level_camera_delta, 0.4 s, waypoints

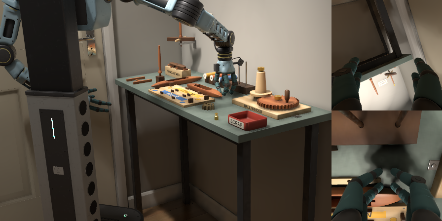R 228 487 1882, 0 100 0, 46 0 -89, 15, tips 19 -16 131, 19 16 131, -19 16 131, -19 -16 131. L -342 563 2117, 71 21 67, -58 -36 73, 112, tips 19 66 131, 19 -66 131, -19 -66 131, -19 66 131. Base. Camera 1307, -1 29 96, 100 5 0

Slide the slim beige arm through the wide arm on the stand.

R525497520519500465501t500500500i500500499m500500500r500500499 L500500500 B500500500
